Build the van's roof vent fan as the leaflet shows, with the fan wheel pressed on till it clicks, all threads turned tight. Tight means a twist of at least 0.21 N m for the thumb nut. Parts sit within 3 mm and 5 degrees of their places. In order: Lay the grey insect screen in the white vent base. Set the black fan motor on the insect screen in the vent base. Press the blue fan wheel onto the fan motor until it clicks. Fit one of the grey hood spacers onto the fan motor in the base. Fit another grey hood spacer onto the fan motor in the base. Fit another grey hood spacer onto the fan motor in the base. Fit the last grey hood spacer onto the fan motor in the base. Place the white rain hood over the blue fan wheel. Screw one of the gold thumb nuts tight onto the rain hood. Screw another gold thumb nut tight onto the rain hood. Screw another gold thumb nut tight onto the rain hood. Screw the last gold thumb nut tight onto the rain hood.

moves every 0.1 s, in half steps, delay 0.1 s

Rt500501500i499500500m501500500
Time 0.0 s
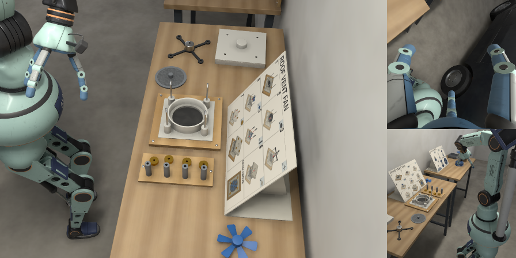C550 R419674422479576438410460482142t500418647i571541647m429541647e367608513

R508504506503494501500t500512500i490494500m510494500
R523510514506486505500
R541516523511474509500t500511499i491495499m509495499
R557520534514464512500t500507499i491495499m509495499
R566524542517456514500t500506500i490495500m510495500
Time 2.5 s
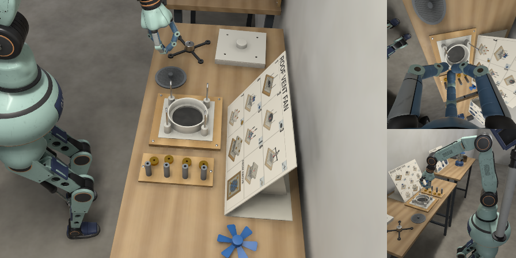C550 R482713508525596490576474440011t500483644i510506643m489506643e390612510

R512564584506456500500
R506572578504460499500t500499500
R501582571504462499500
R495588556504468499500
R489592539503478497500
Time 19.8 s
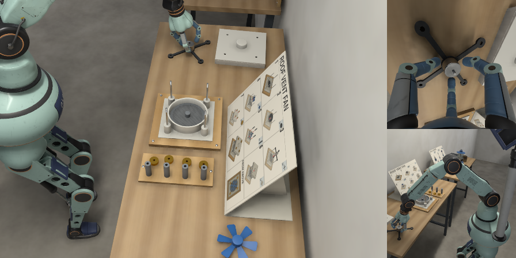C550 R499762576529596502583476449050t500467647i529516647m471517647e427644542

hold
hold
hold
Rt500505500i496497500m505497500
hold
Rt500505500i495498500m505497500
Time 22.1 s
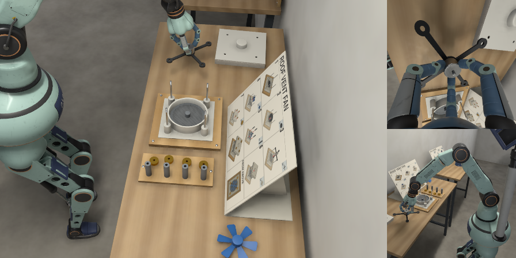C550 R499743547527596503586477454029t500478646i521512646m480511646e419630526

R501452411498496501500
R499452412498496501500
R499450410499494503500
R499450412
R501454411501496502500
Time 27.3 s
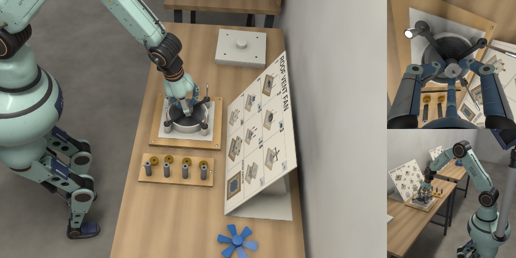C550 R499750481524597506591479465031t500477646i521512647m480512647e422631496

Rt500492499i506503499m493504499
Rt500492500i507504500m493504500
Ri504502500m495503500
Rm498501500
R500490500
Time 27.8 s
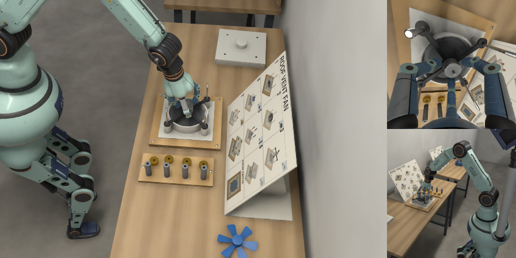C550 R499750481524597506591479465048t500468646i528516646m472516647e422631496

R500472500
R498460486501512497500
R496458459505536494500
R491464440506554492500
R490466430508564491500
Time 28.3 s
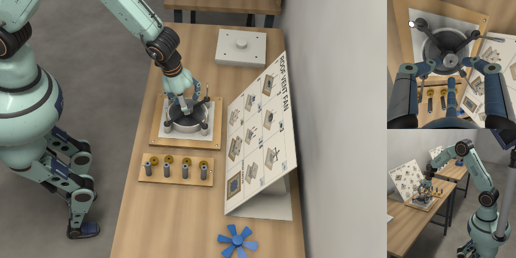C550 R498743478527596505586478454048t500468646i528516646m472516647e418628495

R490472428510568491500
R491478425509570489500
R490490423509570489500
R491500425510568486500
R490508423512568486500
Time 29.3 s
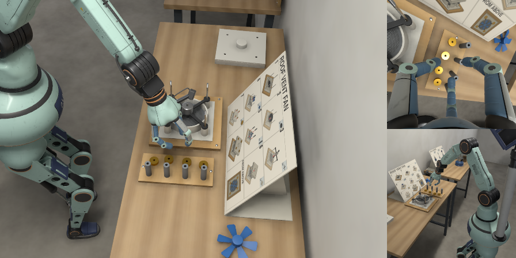C550 R494738435539590481474491404048t500468646i528516646m472516647e413627484

R490510423519568486500
R490510423519566486500
R490510423519564486500
R492508427520562485500
R491506440517552488500
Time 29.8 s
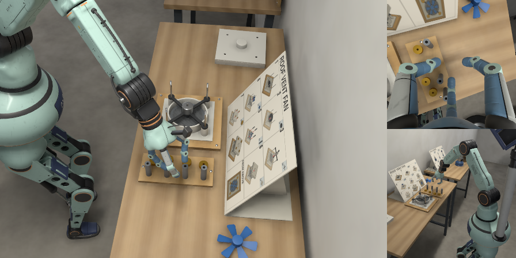C550 R491741414537589474422514439048t500468646i528516646m472516647e416632474

R494506454512540492500
R497504471506524494500
R499502490501510497500
hold
hold
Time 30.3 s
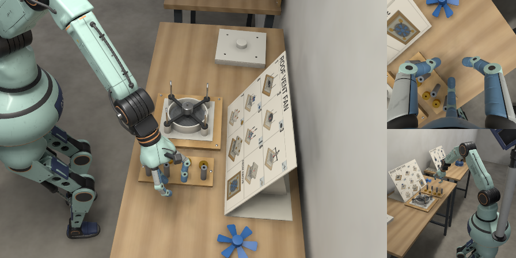C550 R490742403535589472409525468048t500468646i528516646m472516647e417636469

R500500500
B501498500
B506494500
B512487500
B518481500
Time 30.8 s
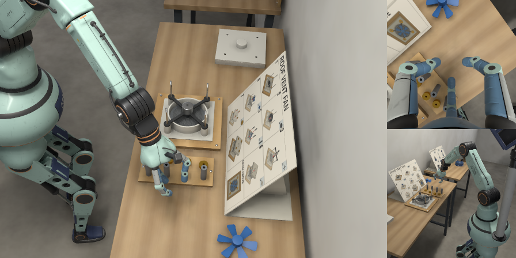C550 R490741403535589471409525467048t500468646i528516646m472516647e418636468

B523475500
B527471500
B530468500
B531466500
B531466500
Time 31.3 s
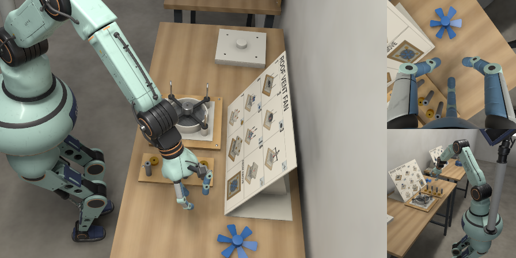C550 R506742392535589471409525467048t500468646i528516646m472516647e433636458

B530468501
B527471501
B523475500
B518480500
B513486500
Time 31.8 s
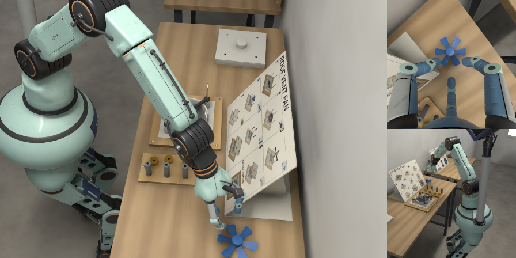C550 R526742379535589472409525467048t500468646i528516646m472516647e453636445

B507493500
hold
hold
hold
hold
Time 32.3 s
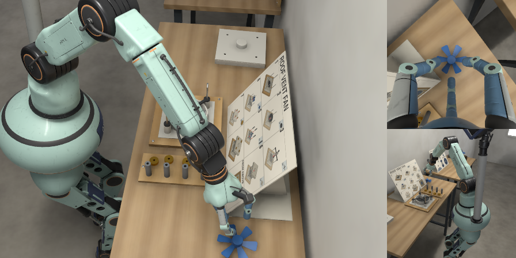C550 R530742376535589472409525467048t500468646i528516646m472516647e457636442

hold
hold
hold
R500510500
R502520499t500505499i493496498m507496498
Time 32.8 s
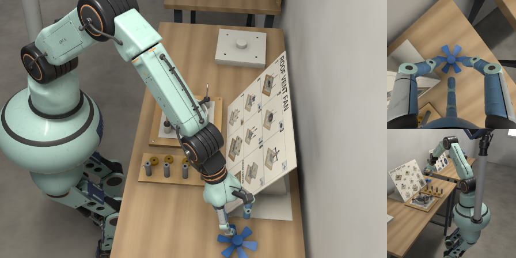C550 R530742376535589472409525467048t500468646i528516646m472516647e457636442

R501522497t500502500i498499500m502499500
R501520497499502498500t500507498i490494497m510494497
R500512500t500499501i501501501m499500501
Rt500499501m498501501
hold
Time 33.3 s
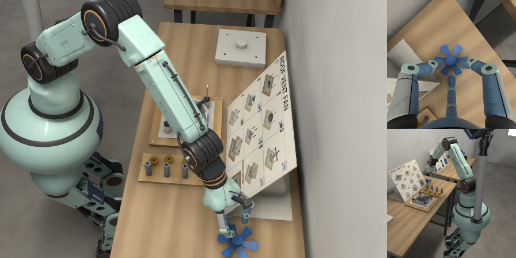C550 R530747376535589471409526468035t500473645i522512645m479512645e458638440

hold
hold
R503504497506498505500
R507510496510498512500
R508516493514500519500
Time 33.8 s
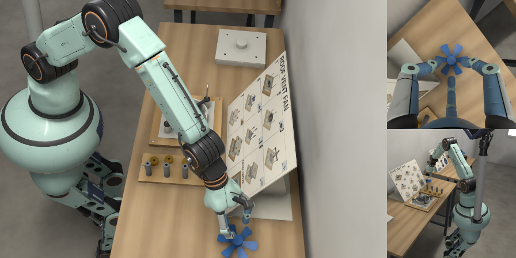C550 R531747375533591474408524468043t500470647i525515646m475514647e459639440

R512518492520502523500
R513520489523500526500
R512522490521500527500
R512524490520500525500
R512526492520500523500
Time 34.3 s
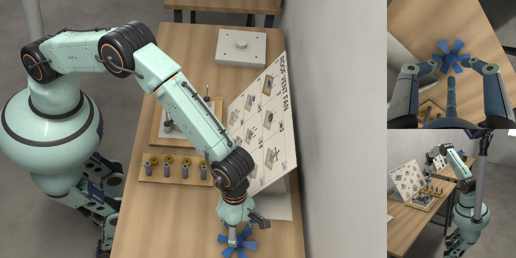C550 R533753374511599491405508471043t500470647i525515646m474514647e466653432

R506532494514500517500
R503536497507500510500
R502532499503500503500
R500528500
R500518500
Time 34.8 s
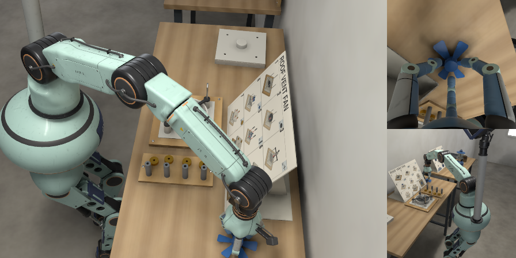C550 R535761373500600501404500471043t500470647i525515646m474514647e472671426

hold
hold
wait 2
Rt500505500i496497500m504498500
R503500501
Rt500505500m505498500
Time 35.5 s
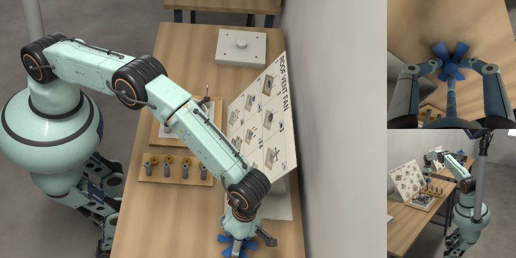C550 R535763373500600500404500471039t500473647i524514647m476514647e472672426

Rt500505500i496498500m505498500
Rt500505500i496498500m504497500
Rt500505500i496498500m504497500
Rt500505500i496498500m504497500
Rt500501500i498499500m501500500
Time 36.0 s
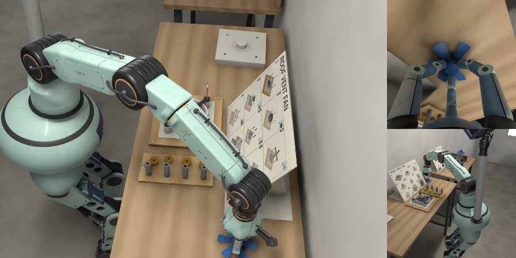C550 R535763373500600500404500471026t500480647i519511647m482511647e472672426

Rt500511494i486492492m515492492
Rt500522487i472484481m528484480
Rt500530480i464479470m536479469
R500498500t500529482i465480472m535479471
R500482500500498500500t500528483
R500460500500492500500
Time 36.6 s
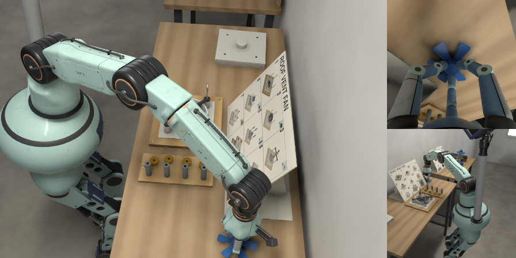C550 R535763373500600500404500471021t500483645i517510645m484510646e472672426

R500432500500482500500
R500412500500470500500
R502402499500464500500
R500402500501462502500
R492414509503454501500
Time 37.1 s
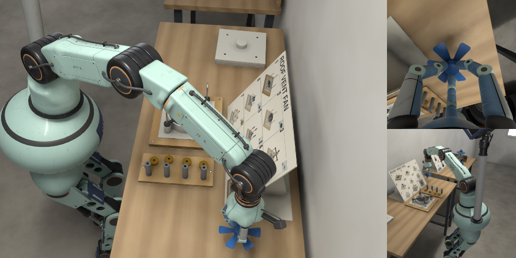C550 R535744373500600500412500452021t500483645i517510645m483510646e470664428

R485434519502446499500
R478460530500442500500
R472484538501440502500
R469496541501438502500
R468500539502438499500
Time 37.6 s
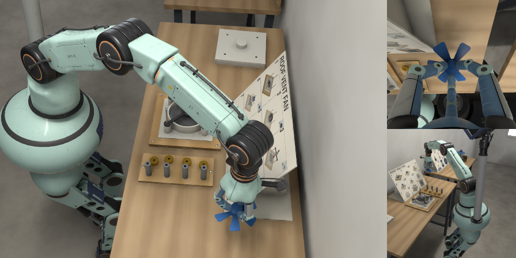C550 R530729379500600500447500415021t500483645i517510645m483510646e465650434

R468500539502438499500
R471500541501438502500
R475500541501438502500
R480504544502438499500
R485508547502438499500
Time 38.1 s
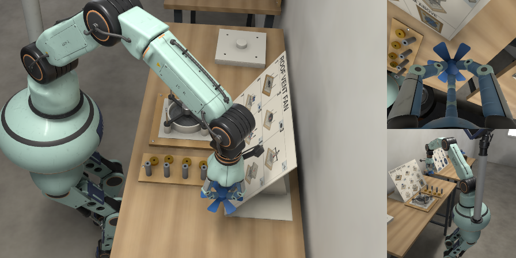C550 R522729390500600500504500400021t500483645i517510645m483510646e459638442

R492512549501438502500
R497514549501438502500
R499514551500440500500
R499514549500442500500
R500514546502444499500
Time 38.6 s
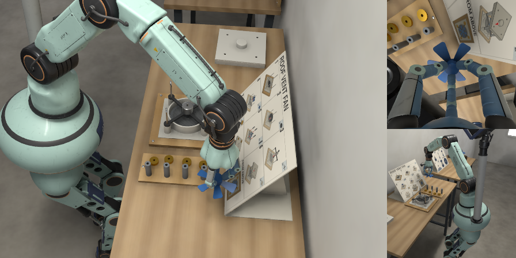C550 R519732404500600499559500419021t500483645i517510645m483510646e457632449

R498512534502456499500
R499506523500472500500
R499502511501486502500
hold
Rt500527483i465482472
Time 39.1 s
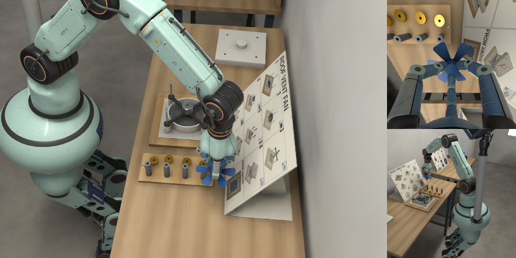C550 R519735412500600499583500444021t500483645i517510645m483510646e456630453

R500500500
hold
B500504500
B500511500
B501518500
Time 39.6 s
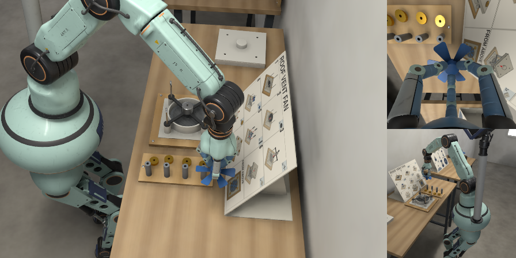C550 R519735412499600500583501444021t500483645i516510645m483510646e456630454

B502524500
B502528500
B502531500
B502533500
B502532500
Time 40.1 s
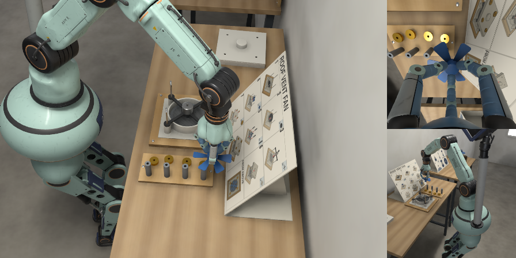C550 R517735425499600500583501444021t500483645i516510645m483510646e454630467

B502530500
B502526500
B501520500
B501514500
hold
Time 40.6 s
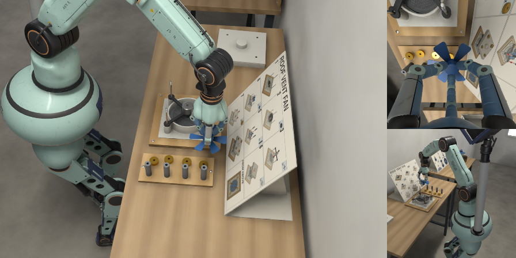C550 R514735441499600500583500444021t500483645i516510645m483510646e452630482

hold
hold
hold
hold
hold
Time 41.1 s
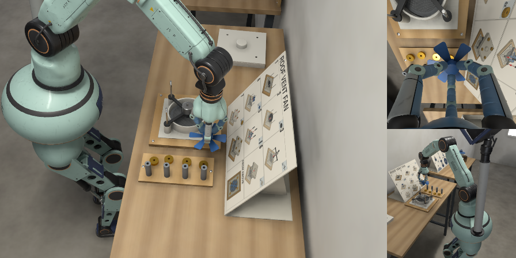C550 R514735442499600500583501444021t500483645i516510645m483510646e452630483

hold
R497484509t500527484i466480473m536480471
R491466524
R481456548
R474458569
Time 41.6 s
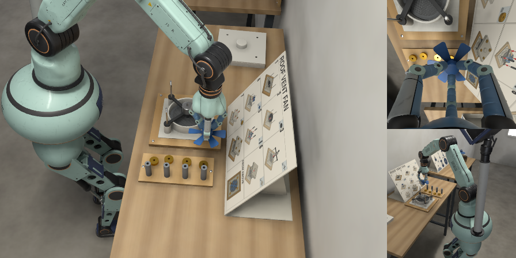C550 R513731444499600500583500444021t500483645i517510645m483510646e450628486

R468474585
R465490595
R464502597
R463510596
R469530581
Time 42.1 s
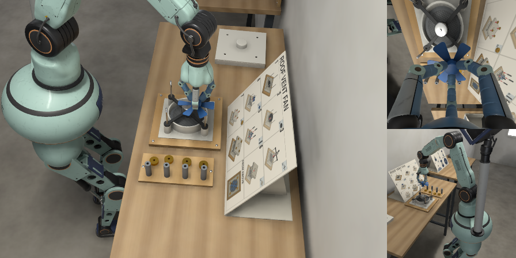C550 R504726468500600499583500444021t500483645i517510645m483510646e438618499

R477546562
R488550535
R495542512
R498526501
hold
